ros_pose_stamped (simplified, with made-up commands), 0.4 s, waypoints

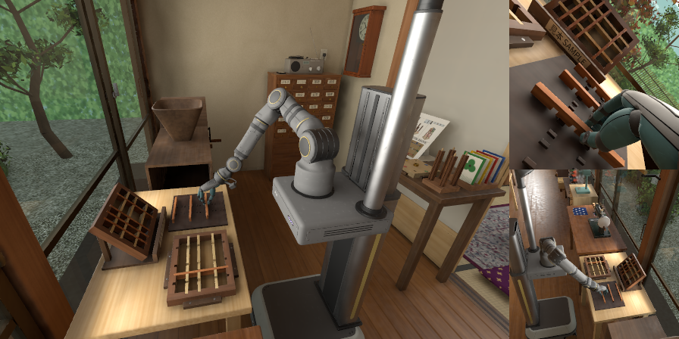R 427 -240 32, 13 0 -99, 99 -2 13, 6, tips 13 30 105, 18 48 106, 4 49 105. Base. Camera 424 675 649, -20 -87 -45, -98 21 2
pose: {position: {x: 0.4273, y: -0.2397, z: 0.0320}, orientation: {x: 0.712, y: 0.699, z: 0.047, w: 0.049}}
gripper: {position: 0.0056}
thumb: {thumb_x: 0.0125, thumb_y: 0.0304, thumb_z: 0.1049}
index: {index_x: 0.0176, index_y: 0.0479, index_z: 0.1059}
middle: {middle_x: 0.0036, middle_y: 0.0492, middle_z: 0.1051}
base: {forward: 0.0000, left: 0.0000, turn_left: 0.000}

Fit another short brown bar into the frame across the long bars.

pose: {position: {x: 0.4273, y: -0.2365, z: 0.0634}, orientation: {x: 0.712, y: 0.699, z: 0.047, w: 0.049}}
gripper: {position: 0.0000}
thumb: {thumb_x: 0.0126, thumb_y: 0.0327, thumb_z: 0.1047}
index: {index_x: 0.0174, index_y: 0.0454, index_z: 0.1051}
middle: {middle_x: 0.0029, middle_y: 0.0490, middle_z: 0.1054}
